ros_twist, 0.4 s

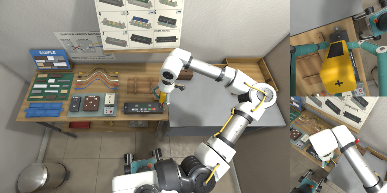R 445 -172 182, 0 1 -100, -57 82 0, 41, tips 0 -30 198, 22 12 198, -23 12 198. Camera 103 -17 954, 43 -6 -90, -15 -99 0

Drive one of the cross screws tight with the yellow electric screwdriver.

twist: {linear: {x: -0.002, y: 0.000, z: -0.003}, angular: {x: 0.00, y: 0.00, z: 0.00}}
gripper: {position: 0.027}
thumb: {thumb_x: 0.000, thumb_y: 0.000, thumb_z: 0.000}
index: {index_x: 0.000, index_y: 0.000, index_z: 0.000}
middle: {middle_x: 0.000, middle_y: 0.000, middle_z: 0.000}
